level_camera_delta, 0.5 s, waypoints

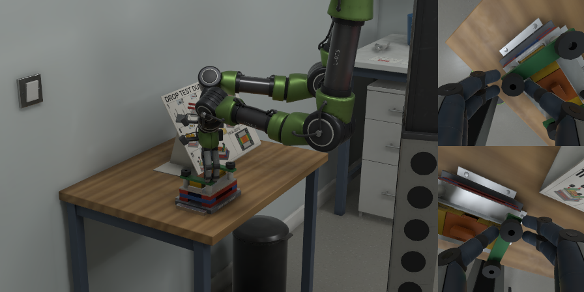R -33 736 1956, 0 100 5, 7 -5 100, 30, tips 0 -25 145, 12 23 147, -12 22 146. L -29 735 1810, 2 100 -5, -23 5 97, 30, tips 0 25 145, 12 -22 146, -12 -22 146. Base. Camera 848, 0 34 94, 100 0 0

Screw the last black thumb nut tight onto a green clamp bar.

R499499500499495499477t500512497i500488497m500489497 L499499502502494501475t500474491i500521494m500522493 B500500500
